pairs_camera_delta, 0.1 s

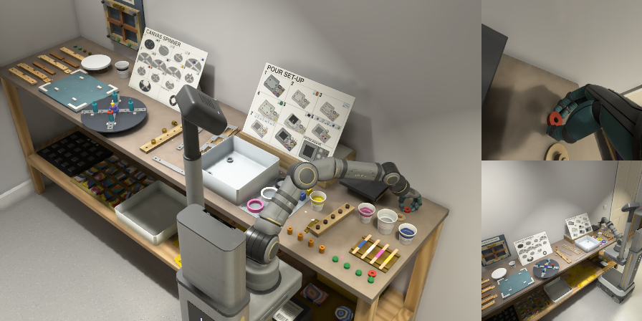R 609 175 2040, 1 79 61, 99 -10 12, 21, tips 13 22 104, 20 55 105, 5 56 105. Base. Camera 2248, -1 -79 -61

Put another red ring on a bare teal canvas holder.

position x=+0 y=+0 z=+0 grip=-17 thumb thumb_x=+1 thumb_y=+17 thumb_z=-5 index index_x=-1 index_y=-5 index_z=-2 middle middle_x=+0 middle_y=-7 middle_z=-3 | base forward=+0 left=+0 turn_left=+0.0
